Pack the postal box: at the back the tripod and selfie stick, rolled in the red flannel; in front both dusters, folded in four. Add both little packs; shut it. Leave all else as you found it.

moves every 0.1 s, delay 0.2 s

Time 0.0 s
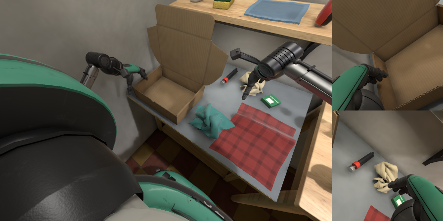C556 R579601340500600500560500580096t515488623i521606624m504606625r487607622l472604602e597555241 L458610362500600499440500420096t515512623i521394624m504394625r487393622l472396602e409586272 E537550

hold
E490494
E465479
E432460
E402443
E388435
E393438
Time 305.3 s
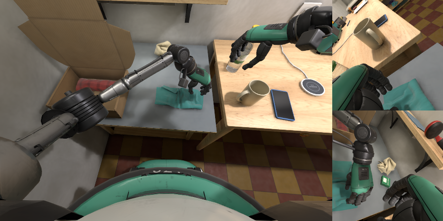C563 R564575333496600505433493574030t515524624i521569625m504570625r488570622l472572610e629535243 L538620333501600501400501502032t515477624i521430625m504430625r487429622l473428609e446574287 E500555

L482493496500484500500
L480494496500484500500
L479495495500485500500
L478496495499486500500
L477496495499485500500
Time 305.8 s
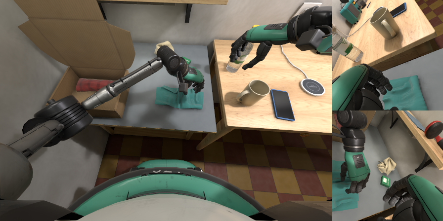C563 R564575333496600505433493574030t515524624i521569625m504570625r488570622l472572610e629535243 L529616331500600501404501473032t515477624i521430625m504430625r487429622l473428609e434578283 E500555

L477497496500485500500e478502489
L478498496500485500500
L479498496500485500500
L481499496500485501500
L482499496500485501500
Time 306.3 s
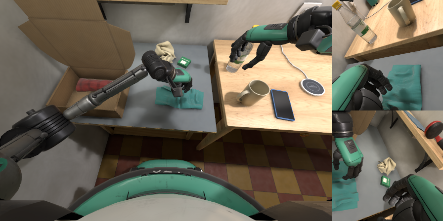C563 R564575333496600505433493574030t515524624i521569625m504570625r488570622l472572610e629535243 L517614329501600501415501447032t515477624i521430625m504430625r487429622l473428609e423580276 E500555

L483500496500485500500
L484501497500486500500
L484501497500486500500
L485501497500485500500
L484502497500485500500
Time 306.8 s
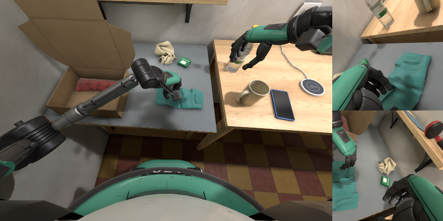C563 R564575333496600505433493574030t515524624i521569625m504570625r488570622l472572610e629535243 L508614327500600501433501426032t515477624i521430625m504430625r487429622l473428609e417582270 E500555

L485503497500486501500
L485503497500486501500
L485504498500485500500
L485505498500485500500
L485505498500486500500
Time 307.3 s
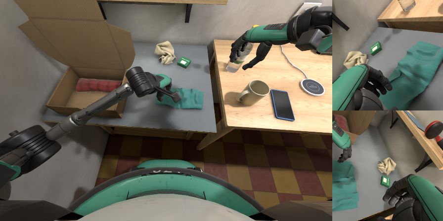C563 R564575333496600505433493574030t515524624i521569625m504570625r488570622l472572610e629535243 L499615326500600501456501410032t515477624i521430625m504430625r487429622l473428609e414585264 E500555

L486505498500487500500
L492503498500491500500
hold
L500500500
hold
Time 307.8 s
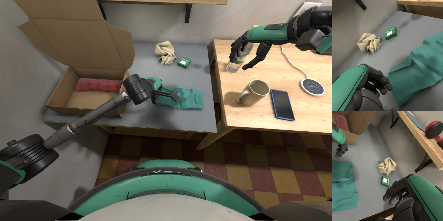C563 R564575333496600505433493574030t515524624i521569625m504570625r488570622l472572610e629535243 L492618325501600501479502402032t515477624i521430625m504430625r487429622l473428609e413587259 E500555

hold
hold
R490513495500503500500 L501500501499501501500
R481527491499506500500 L501501501
R477532490499507500500 L501502502500501500500
R478530490499507499500 L501502502
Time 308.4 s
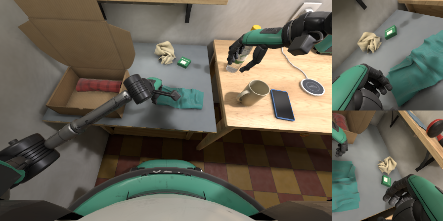C563 R561579331496600505436493576030t515524624i521569625m504570625r488570622l473572610e629535243 L492618325500600501478501402032t515477624i521430625m504430625r487429622l473428609e413587260 E500555

R479529490499507499500 L501502502500501500500
R481529491499507500500 L501502501500502500500
R482528492499507500500 L501503501
R483527492499507499500 L501503501
R485525493499507499500 L501503501499501500500
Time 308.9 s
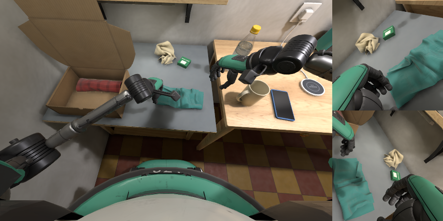C563 R550596327497600503446496584030t515524624i521569625m504570625r488570622l473572610e627542246 L493619326500600501476501403032t515477624i521430625m504430625r487429622l473428609e414587260 E500555

R487524494499507499500 L501503501e498498503
R488523494499507499500 L501504501500501500500
R490522495499507499500 L501504501500501500500
R493520497499507500500 L500505501500501500500
R495519497499506500500e494510504 L500504501500501500500
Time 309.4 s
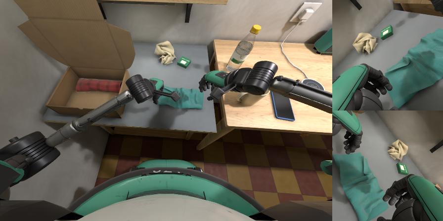C563 R542609323499600501458498591030t515524624i521569625m504570625r488570622l473572610e623552250 L494621326500600500475500403032t515477624i521430625m504430625r487429622l473428609e414586261 E500555

R497518498499504499500 L500505500500501500500
R498517499500502499500 L501505500
R499517499500502500500 L500506500
R499516498 L500506500
R499514499500501500500 L500507500
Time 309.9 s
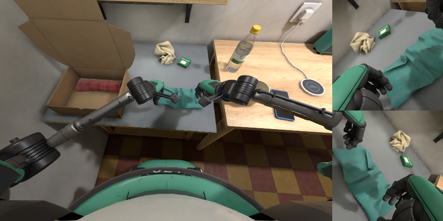C563 R540619322500600500466500594030t515524624i521569625m504570625r488570622l473572610e620558252 L494624327500600500473500404032t515477624i521430625m504430625r487429622l473428609e414587260 E500555

R499514499500501500500 L501507500
R499513499500501500500 L500507500
R499512499500502500500 L500508500
R500511499 L500509500
R500509499500501500500 L500508499
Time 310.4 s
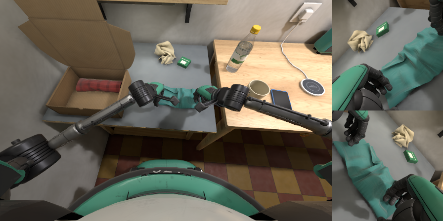C563 R540627322500600500468500595030t515524624i521569625m504570625r488570622l473572610e618562252 L494628327500600500473500404032t515477624i521430625m504430625r487429622l473428609e414587259 E500555

R499505500 L500504499
L500501500
R500500500
hold
hold
hold
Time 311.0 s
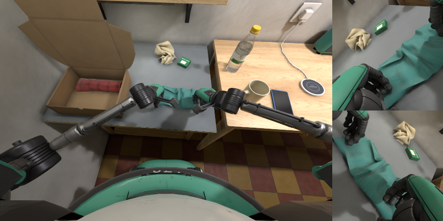C563 R540630322499600499469500595030t515524624i521569625m504570625r488570622l473572610e617564251 L494631327500600500473500404032t515477624i521430625m504430625r487429622l473428609e414588258 E500555

R500500500 L500500500
L500501500
R500501500
L500501499
R500501500 L500502500
R500501500 L500502500
R500501500
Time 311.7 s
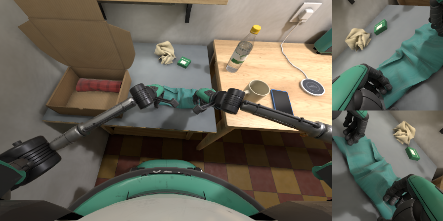C563 R540631322499600499469500595030t515524624i521569625m504570625r488570622l473572610e617564251 L494632327500600500473500404032t515477624i521430625m504430625r487429622l473428609e414588258 E500555

R500501499 L500501500
R500501499 L500501500
R500501500 L500501499
R500501500 L500501499
hold
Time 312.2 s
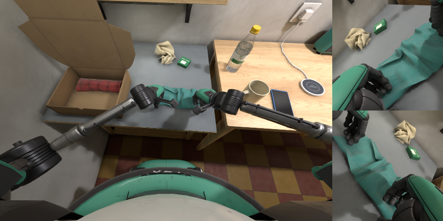C563 R540631322500600500469500595030t515524624i521569625m504570625r488570622l473572610e617564251 L494632327500600500473500404032t515477624i521430625m504430625r487429622l473428609e414588258 E500555

R500500500
L500501500
hold
Rt500505500i500495500m500496500r500494500l500495500 Lt500495500i500505500m500505500r500505500l500505500
hold
Ri500495500m500496500r500494500 Li500505500m500505500r500505500
Rt500504500i500495500m500495500r500494500l500494499 Lt500496500i500505500m500505500r500505500l500505500
Rt500504500i500495500r500494500l500494500 L499500499i500505500m500505500r500505500l500505500
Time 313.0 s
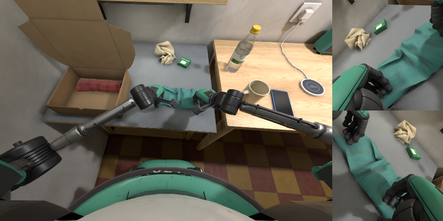C563 R540632322499600500469500595024t515528624i521566625m504567625r488566622l472568610e617564251 L494632327500600500473500404026t515474624i521433625m504432625r487433622l473431609e414588258 E500555

Rt500504500i500495500m500495500r500494500l500494500 Lt500497500i500505500m500505500r500505500l500505500
Rt500504500i500494500m500495500r500494500l500495500 Lt500497500i500506500m500505500r500505500l500505500
Rt500504500i500494500m500495500r500494500l500494500 Lt500496500i500506500m500505500r500505500l500505500
R500500500t500504500i500494500m500495500r500494500l500494500 Li500506500m500505500r500505500l500505500
R500501500t500505500i500494500m500495500r500494499l500494500 Lt500496500i500507499m500505500r500505500l500505500
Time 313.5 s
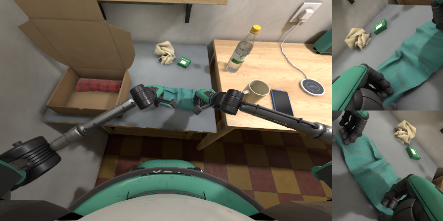C563 R540632322499600500469500595012t515533624i521559626m504560625r488557622l472560609e617564251 L494632327500600500473500404015t515469624i521439626m504439625r487440622l473438609e414588258 E500555

Rt500505500i500494500m500495500r500494499l500494500 Lt500496500i500507499m500505500r500505500l500505500
Rt500506500i500493499m500494500l500494500 Lt500496500i500506499m500505500r500506500l500505500
Rt500503499i500494498m500496499r500497500 Lt499496500i500505500m500505500r500506500l500506500
Rt501515495i499491497m500494497 Lt500495500i500505499m500505500r500505500l500505500
Rt502526490i498487495m500491496 Lt500494500m500505500
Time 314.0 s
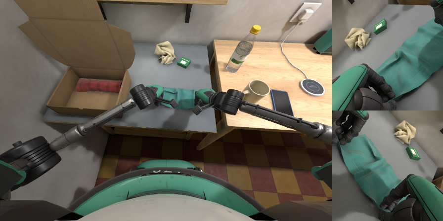C563 R540632322499600500469500595004t516535626i521551626m504556627r488548621l472551610e617564251 L494632327500600500473500404003t515465624i521448625m504446625r487448622l473446609e414588258 E500555

Rt503534485i498483492m501489494 Lt500496499i500502499m500501499
Lt501485495i499509497m500504498
Lt502474490i498515494m500507496
R500500500i499482492 L501500501t503468486i497519492m501509496
Rm500491496
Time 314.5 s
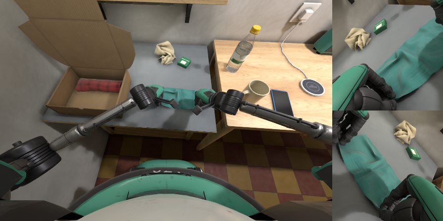C563 R540632322499600500469500595000t515538625i520551626m504554626r488547621l472549610e617564251 L494632327500600500473500404000t516463625i522448626m504450625r487453622l473451609e414588258 E500555

L500500500
Lt503467485m500508496
hold
hold
hold
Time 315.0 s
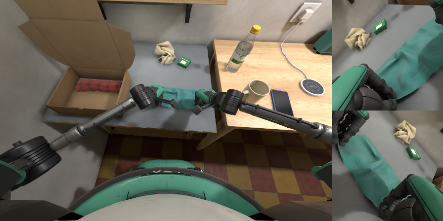C563 R540632322499600500469500595000t516538625i521551626m504554626r488547621l472549610e617564251 L494632327500600500473500404000t516463625i523450626m505451625r487453622l473451609e414588258 E500555

hold
hold
hold
hold
hold
hold
hold
hold
hold
hold
L500501500
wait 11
R501494501 L500494502
R501488502 L500488503
R501485503501501500500 L500485503
R500485504 L500485503i496518492
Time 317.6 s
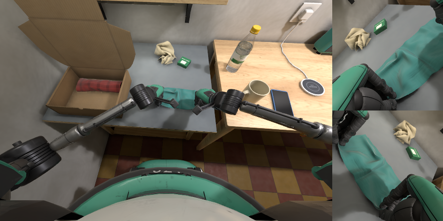C563 R540631322499600499469500595000t516538625i521551626m504554626r488547621l472549610e617564251 L494631327500600500473500404000t516463625i523450626m503453625r487453622l473451609e414588258 E500555

R500484504 L500484503
R500484504 L500485504
R501485504 L500485504t503467485
R501485504500500499500 L500485504
R500485505 L500485505500499499500
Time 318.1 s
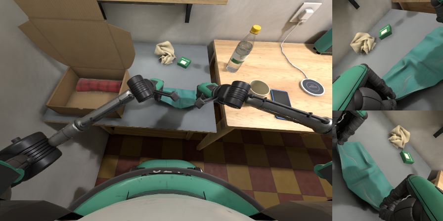C563 R540623324499600500470500595000t516538625i521551626m504554626r488547621l472549610e618562252 L494623329500600500473500404000t515463625i521450626m503453625r487453622l473451609e415587261 E500555

R500485506 L500484506500498499500
R501484507 L500484506500497500500
R501485507 L500485507500497500500
R501485507 L500485508500498500500
R501484507 L499484507500498500500
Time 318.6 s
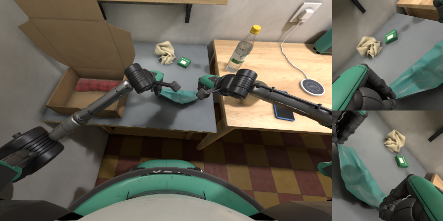C563 R541615326500600500470500595000t516538625i521551626m504554626r488547621l472549610e619560254 L494615332500600500476500403000t515463625i521450626m503453625r487453622l473451609e416586264 E500555

R501484507 L499484506500497500500
R500485506 L500485506
R500485505 L500485505500498500500
R500485504 L500485504500498500500
R501486502 L500485502500498501500
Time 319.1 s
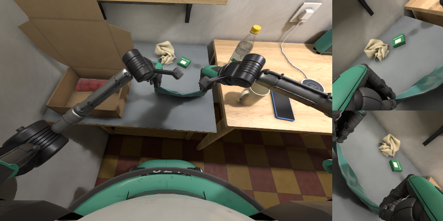C563 R541607330500600500470500595000t516538625i521551626m504554626r488547621l472549610e618558257 L494607335500600500480500402000t515463625i521450626m503453625r487453622l473451609e419584268 E500555

R501486501 L499486501500498501500e502495508
R500485501 L499486501500498500500e501495508
R500486500 L499486501
R500487500 L500486500500498500500
R500487500 L500487500
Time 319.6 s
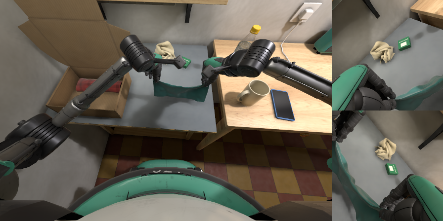C563 R541599332500600500470500595000t516538625i521551626m504554626r488547621l472549610e618556258 L493599337500600500484500401000t515463625i521450626m503453625r487453622l473451609e420582272 E500555

R501492500e501494502 L500492500
hold
hold
hold
hold
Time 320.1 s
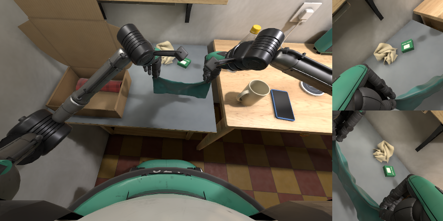C563 R541594332500600500470500595000t516538625i521551626m504554626r488547621l472549610e619554259 L493594337500600500485500401000t515463625i521450626m503453625r487453622l473451609e421581274 E500555

hold
hold
hold
hold
hold
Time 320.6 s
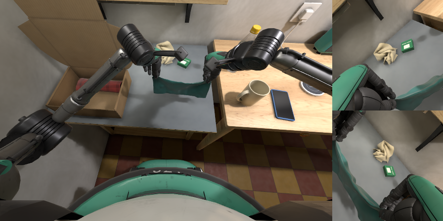C563 R541594332500600500470500595000t516538625i521551626m504554626r488547621l472549610e619554259 L493594337500600500485500401000t515463625i521450626m503453625r487453622l473451609e421581274 E500555

hold
hold
hold
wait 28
B493500500
B479500500
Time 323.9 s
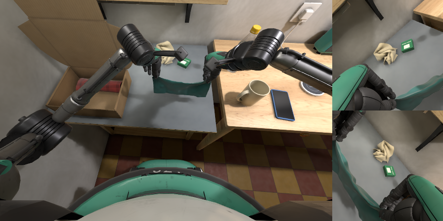C563 R541594332500600500470500595000t516538625i521551626m504554626r488547621l472549610e619554259 L493594337500600500485500401000t515463625i521450626m503453625r487453622l473451609e421581274 E500555

B464500500
B453500499
B448500499
B449500499
B457500500
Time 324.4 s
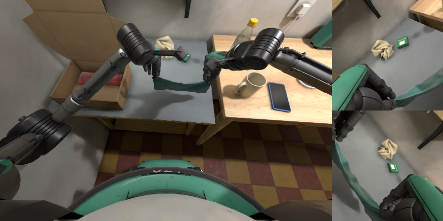C563 R541594331500600500470500595000t516538625i521551626m504554626r488547621l472549610e619554259 L493595337500600500485500401000t515463625i521450626m503453625r487453622l473451609e421581274 E500555

B469500500
B485500500
hold
hold
hold
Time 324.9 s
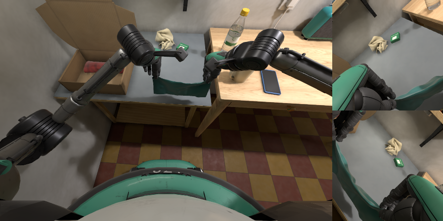C563 R541594332500600501470499595000t516538625i521551626m504554626r488547621l472549610e619554261 L493594337500600501485501401000t515463625i521450626m503453625r487453622l473451609e421581276 E500555

hold
hold
hold
hold
hold
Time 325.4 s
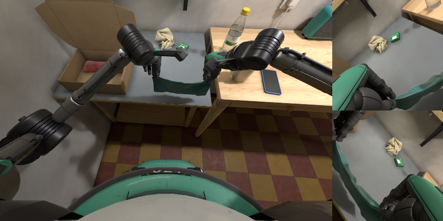C563 R541594332500600500470500595000t516538625i521551626m504554626r488547621l472549610e619554260 L493594337500600500485500401000t515463625i521450626m503453625r487453622l473451609e421581275 E500555

hold
hold
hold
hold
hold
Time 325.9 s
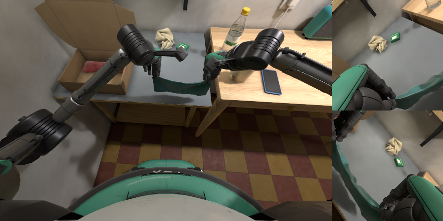C563 R541594332500600500470500595000t516538625i521551626m504554626r488547621l472549610e619554259 L493594337500600500485500401000t515463625i521450626m503453625r487453622l473451609e421581274 E500555

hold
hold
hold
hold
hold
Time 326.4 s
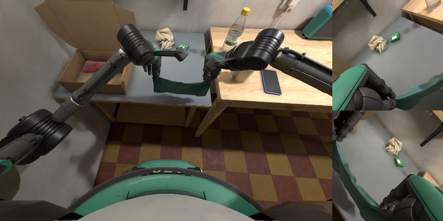C563 R541594332500600500470500595000t516538625i521551626m504554626r488547621l472549610e619554259 L493594337500600500485500401000t515463625i521450626m503453625r487453622l473451609e421581274 E500555

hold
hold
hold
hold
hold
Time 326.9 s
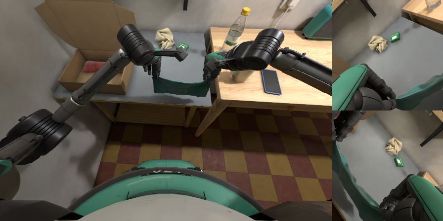C563 R541594332500600500470500595000t516538625i521551626m504554626r488547621l472549610e619554259 L493594337500600500485500401000t515463625i521450626m503453625r487453622l473451609e421581274 E500555

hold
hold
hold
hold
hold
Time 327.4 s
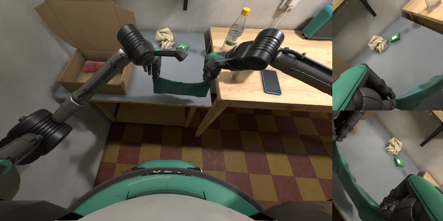C563 R541594332500600500470500595000t516538625i521551626m504554626r488547621l472549610e619554259 L493594337500600500485500401000t515463625i521450626m503453625r487453622l473451609e421581274 E500555

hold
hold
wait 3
R500499509501496500500 L501499497501497500500
R500499518503491499500 L502499495503494499500
R499500521503489499500 L502500494503492499500
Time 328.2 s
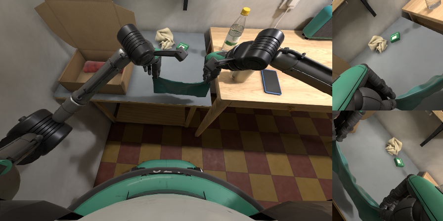C563 R541594332500600500469500595000t516538625i521551626m504554626r488547621l472549610e619554259 L493594337500600500486500401000t515463625i521450626m503453625r487453622l473451609e421581274 E500555

R498500520503489499500 L502500493503492499500
R498499519503489499500 L503500493503493499500
R499499519504489499500 L504500494503493500500
R498500518504489499500 L504500494503492500500
R498500517503489499500 L504500494503492500500
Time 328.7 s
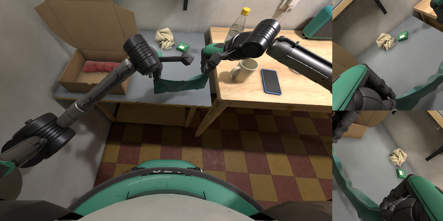C563 R541594343502600506451496587000t516538625i521551626m504553626r488547621l472549610e617555263 L494594334501600506500506400000t515463625i521450626m503453625r487453622l473451609e423583273 E500555

R498500517503489500500 L504500494503492499500
R498499517504490500500 L505500494503493499500
R497500515504490499500 L505500494503493499500
R497500514503489499500 L505500494503492500500
R497499513503489499500 L505500494503492500500
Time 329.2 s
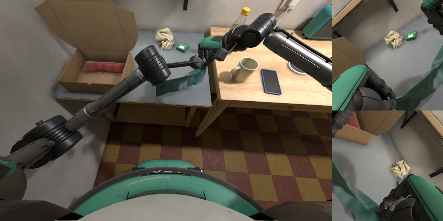C563 R540594353502599512434492575000t516538625i521551626m504553626r488547621l472549610e614556267 L497594331501599512514512402000t515463625i521450626m503453625r487453622l473451609e427585272 E500555

R497499512503489499500 L505500495503492500500
R496500511503489499500 L506500495503493499500
R496500511503490499500 L506500495503493499500
R495500510504490499500 L505500495503492499500
R494500509504490498500 L506500495503491498500
